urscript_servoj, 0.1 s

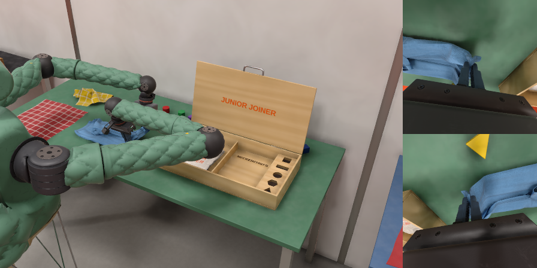R joints 85 39 -93 127 68 -88 87, 622 -61 77, 25 -1 -97, -4 100 -2, 6. L joints 91 21 -98 91 104 -85 -109, 755 -56 77, -24 -3 -97, 4 -100 2, 6. Torso joints 602. Base. Camera -528 -1178 1172, 70 44 -56, 53 -85 0
servoj([1.4858, 0.6829, -1.6261, 2.2251, 1.1924, -1.5336, 1.5141]) # right
rq_move(241) # right
servoj([1.5835, 0.3700, -1.7071, 1.5878, 1.8124, -1.4911, -1.9105]) # left
rq_move(240) # left
set_torso([0.602])
set_base([0.000, 0.000, 0.0000])

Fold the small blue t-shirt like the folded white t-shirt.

servoj([1.5156, 0.6421, -1.6046, 2.2158, 1.2361, -1.5715, 1.5331]) # right
rq_move(243) # right
servoj([1.6036, 0.4051, -1.6905, 1.6141, 1.8325, -1.5081, -1.9172]) # left
rq_move(244) # left
set_base([0.000, 0.000, -0.0001])
